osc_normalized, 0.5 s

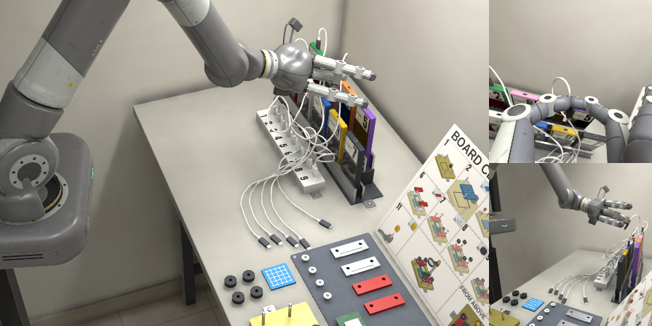R 697 347 271, 91 27 -32, 35 -91 22, 0, tips 0 -12 158, 30 126 156, 0 7 161, -30 126 156. Base. Camera 361 -1024 1251, 7 74 -67, 100 -9 1

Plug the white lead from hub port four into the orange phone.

[0.208, 0.169, -0.083, 0.418, -0.230, -0.206, 0.99, 0.000, 0.000, 0.000, 0.000, 0.000, 0.000, 0.000, 0.000, 0.000, 0.000, 0.000, 0.000, 0.000, 0.000, 0.000]
